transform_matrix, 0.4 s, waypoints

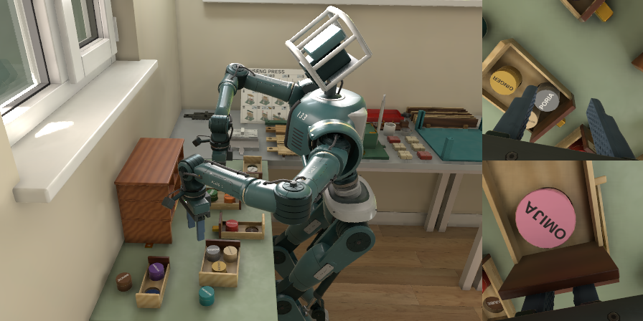R 392 25 113, 0 0 -100, 0 -100 0, 17. L 439 341 121, -1 0 -100, 51 -86 0, 56. Base. Camera 291 1267 851, 2 -88 -47, -100 -3 1
right matrix: 1.000 0.003 0.003 0.392 0.003 -1.000 0.003 0.025 0.003 -0.003 -1.000 0.113; gripper: 0.017
left matrix: 0.860 0.509 -0.005 0.439 0.510 -0.860 0.000 0.341 -0.004 -0.003 -1.000 0.121; gripper: 0.056
base: 0.000 0.000 0.000

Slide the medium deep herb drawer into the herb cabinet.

right matrix: 1.000 0.002 0.013 0.440 0.002 -1.000 0.002 0.025 0.013 -0.002 -1.000 0.113; gripper: 0.008
left matrix: 0.860 0.509 -0.005 0.439 0.509 -0.860 0.000 0.341 -0.005 -0.003 -1.000 0.121
